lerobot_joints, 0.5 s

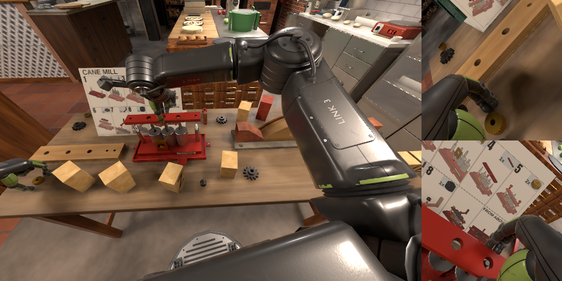R joints 110 4 -103 83 -106 79 -88, 541 61 979, 0 3 -100, 99 -16 -1, 37, tips 14 20 124, 23 73 126, 6 73 125, -10 43 56, -22 42 51. L joints 100 78 -123 66 135 -44 -59, 480 563 815, 1 1 -100, -91 42 0, 46, tips 15 -16 124, 24 -77 125, 6 -77 125, -10 -40 66, -22 -39 60. Torso joints 350. Base. Camera 100 -15 1315, 64 -15 -76, -23 -97 0
{"right_j1.pos": 109.8, "right_j2.pos": 4.0, "right_j3.pos": -102.9, "right_j4.pos": 83.0, "right_j5.pos": -105.9, "right_j6.pos": 78.8, "right_j7.pos": -88.2, "right_grip.pos": 39, "right_thumb_x.pos": 14.1, "right_thumb_y.pos": 20.3, "right_thumb_z.pos": 124.4, "right_index_x.pos": 22.7, "right_index_y.pos": 72.7, "right_index_z.pos": 125.6, "right_middle_x.pos": 5.9, "right_middle_y.pos": 72.7, "right_middle_z.pos": 125.0, "right_ring_x.pos": -10.2, "right_ring_y.pos": 42.6, "right_ring_z.pos": 55.9, "right_little_x.pos": -21.9, "right_little_y.pos": 41.7, "right_little_z.pos": 50.8, "left_j1.pos": 99.5, "left_j2.pos": 77.7, "left_j3.pos": -122.9, "left_j4.pos": 65.6, "left_j5.pos": 135.1, "left_j6.pos": -43.5, "left_j7.pos": -58.8, "left_grip.pos": 48, "left_thumb_x.pos": 15.4, "left_thumb_y.pos": -15.6, "left_thumb_z.pos": 124.4, "left_index_x.pos": 23.8, "left_index_y.pos": -76.6, "left_index_z.pos": 125.2, "left_middle_x.pos": 6.1, "left_middle_y.pos": -76.9, "left_middle_z.pos": 125.1, "left_ring_x.pos": -10.1, "left_ring_y.pos": -40.3, "left_ring_z.pos": 66.3, "left_little_x.pos": -21.6, "left_little_y.pos": -39.0, "left_little_z.pos": 59.8, "t1.pos": 350.0, "forward.pos": 0.0, "left.pos": 0.0, "turn_left.pos": 0.0}

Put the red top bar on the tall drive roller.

{"right_j1.pos": 108.5, "right_j2.pos": 3.8, "right_j3.pos": -103.9, "right_j4.pos": 83.3, "right_j5.pos": -107.1, "right_j6.pos": 77.9, "right_j7.pos": -87.1, "right_grip.pos": 24, "right_thumb_x.pos": 18.0, "right_thumb_y.pos": 63.2, "right_thumb_z.pos": 107.4, "right_index_x.pos": 20.7, "right_index_y.pos": 49.7, "right_index_z.pos": 118.7, "right_middle_x.pos": 5.4, "right_middle_y.pos": 50.8, "right_middle_z.pos": 115.3, "right_ring_x.pos": -10.6, "right_ring_y.pos": 42.2, "right_ring_z.pos": 56.5, "right_little_x.pos": -21.5, "right_little_y.pos": 41.7, "right_little_z.pos": 50.7, "left_j1.pos": 96.2, "left_j2.pos": 77.6, "left_j3.pos": -120.3, "left_j4.pos": 65.1, "left_j5.pos": 135.2, "left_j6.pos": -43.2, "left_j7.pos": -59.6, "left_grip.pos": 47, "left_thumb_x.pos": 15.4, "left_thumb_y.pos": -16.7, "left_thumb_z.pos": 124.6, "left_index_x.pos": 23.7, "left_index_y.pos": -76.8, "left_index_z.pos": 125.3, "left_middle_x.pos": 6.1, "left_middle_y.pos": -77.1, "left_middle_z.pos": 125.1, "left_ring_x.pos": -10.1, "left_ring_y.pos": -40.3, "left_ring_z.pos": 66.4, "left_little_x.pos": -21.4, "left_little_y.pos": -39.1, "left_little_z.pos": 59.9, "t1.pos": 352.5, "forward.pos": -0.1, "left.pos": 0.0, "turn_left.pos": 0.0}
